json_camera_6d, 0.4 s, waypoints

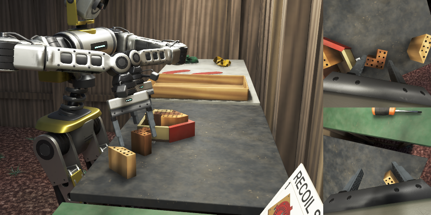R -67 83 1006, 26 96 6, -94 26 -22, 83. L -63 37 1263, 22 97 8, -69 22 -69, 59. Base. Camera 505, -1 -96 -27
{"right": {"position": [-0.067, 0.083, 1.006], "rotation": [0.232, -0.001, -0.973, -0.938, 0.263, -0.224], "gripper": 0.083}, "left": {"position": [-0.063, 0.037, 1.263], "rotation": [0.686, -0.101, -0.720, -0.692, 0.216, -0.689], "gripper": 0.059}, "base": [0.000, 0.000, 0.000]}

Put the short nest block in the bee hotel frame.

{"right": {"position": [-0.068, 0.088, 0.982], "rotation": [0.285, -0.018, -0.958, -0.925, 0.256, -0.280], "gripper": 0.083}, "left": {"position": [-0.070, 0.052, 1.251], "rotation": [0.688, -0.101, -0.718, -0.692, 0.204, -0.692], "gripper": 0.059}, "base": [0.000, 0.000, 0.000]}
